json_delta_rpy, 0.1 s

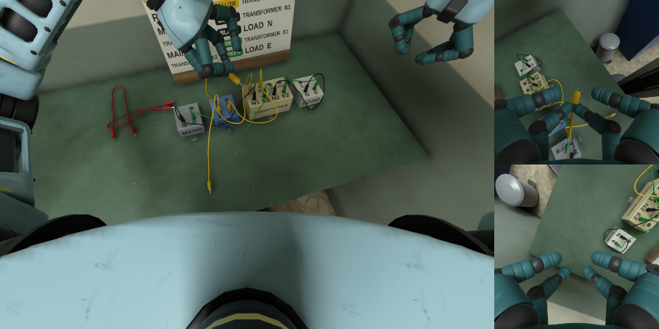R 460 -334 324, 0 0 -100, 68 73 0, 33, tips 19 -24 109, 19 24 109, -19 17 131, -19 -17 131. L 410 28 340, -9 -60 -79, -97 24 -7, 32, tips 19 24 109, 19 -24 109, -19 -13 131, -19 3 126. Base. Head 0 68. Camera 112 -1 591, 38 0 -93, 0 -100 0

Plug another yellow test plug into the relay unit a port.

{"right": {"position": {"x": 0.1, "y": -0.3, "z": -0.1}}, "left": {"position": {"x": 6.2, "y": -2.7, "z": -10.5}, "rotation": {"roll": 2.9, "pitch": -2.2, "yaw": -7.0}}}
